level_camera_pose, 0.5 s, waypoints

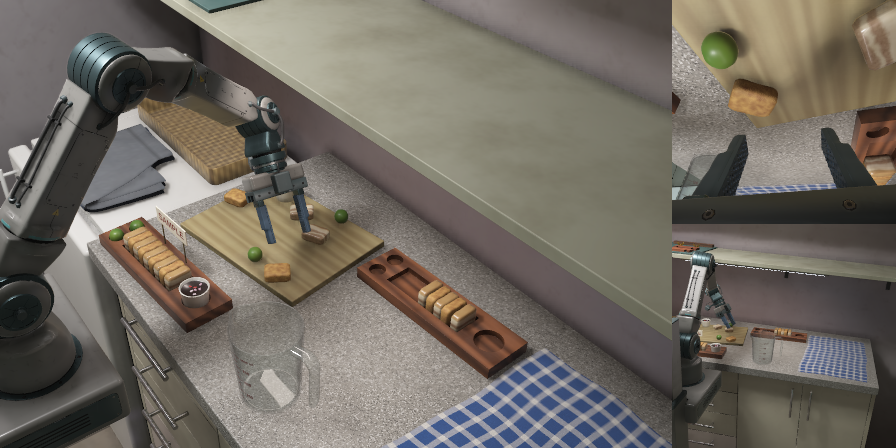R -91 880 1156, 26 84 -48, 85 4 52, 64. Base. Camera 979, 0 60 80, 100 0 0
R477720539526584452585504552064 B500500500

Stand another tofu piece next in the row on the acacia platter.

R471727539504587450600499507064
